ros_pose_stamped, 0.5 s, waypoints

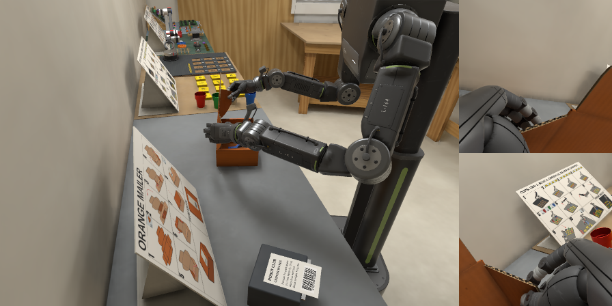R 519 -140 966, 63 66 -41, 73 -69 2, 0, tips 13 34 104, 19 44 104, 1 44 105, -10 44 101, -23 41 92. L 533 110 969, 17 -90 -41, -98 -18 -2, 38, tips 12 -14 105, 18 -65 105, 3 -65 105, -11 -66 102, -23 -67 92. Base. Camera 428 978 1463, 7 -82 -57, -100 -8 -1
right_pose: {position: {x: 0.5188, y: -0.1403, z: 0.9665}, orientation: {x: -0.770, y: -0.337, z: -0.500, w: 0.209}}
right_gripper: {position: 0.0000}
right_thumb: {thumb_x: 0.0133, thumb_y: 0.0344, thumb_z: 0.1044}
right_index: {index_x: 0.0193, index_y: 0.0442, index_z: 0.1045}
right_middle: {middle_x: 0.0010, middle_y: 0.0441, middle_z: 0.1051}
right_ring: {ring_x: -0.0099, ring_y: 0.0440, ring_z: 0.1012}
right_little: {little_x: -0.0233, little_y: 0.0413, little_z: 0.0917}
left_pose: {position: {x: 0.5332, y: 0.1100, z: 0.9690}, orientation: {x: 0.642, y: -0.540, z: 0.423, w: 0.344}}
left_gripper: {position: 0.0378}
left_thumb: {thumb_x: 0.0124, thumb_y: -0.0143, thumb_z: 0.1046}
left_index: {index_x: 0.0180, index_y: -0.0646, index_z: 0.1054}
left_middle: {middle_x: 0.0028, middle_y: -0.0648, middle_z: 0.1050}
left_ring: {ring_x: -0.0107, ring_y: -0.0663, ring_z: 0.1023}
left_little: {little_x: -0.0234, little_y: -0.0670, little_z: 0.0917}
base: {forward: 0.0000, left: 0.0000, turn_left: 0.000}

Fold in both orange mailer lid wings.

right_pose: {position: {x: 0.5189, y: -0.1395, z: 0.9655}, orientation: {x: -0.770, y: -0.337, z: -0.498, w: 0.210}}
right_thumb: {thumb_x: 0.0140, thumb_y: 0.0644, thumb_z: 0.0878}
right_index: {index_x: 0.0159, index_y: 0.0286, index_z: 0.0966}
right_middle: {middle_x: 0.0038, middle_y: 0.0344, middle_z: 0.0999}
right_ring: {ring_x: -0.0099, ring_y: 0.0422, ring_z: 0.1006}
left_pose: {position: {x: 0.5695, y: 0.1568, z: 0.9684}, orientation: {x: 0.548, y: -0.605, z: 0.397, w: 0.420}}
left_gripper: {position: 0.0412}
left_thumb: {thumb_x: 0.0125, thumb_y: -0.0121, thumb_z: 0.1045}
left_index: {index_x: 0.0180, index_y: -0.0666, index_z: 0.1053}
left_middle: {middle_x: 0.0030, middle_y: -0.0664, middle_z: 0.1049}
left_ring: {ring_x: -0.0107, ring_y: -0.0674, ring_z: 0.1023}
left_little: {little_x: -0.0234, little_y: -0.0685, little_z: 0.0917}
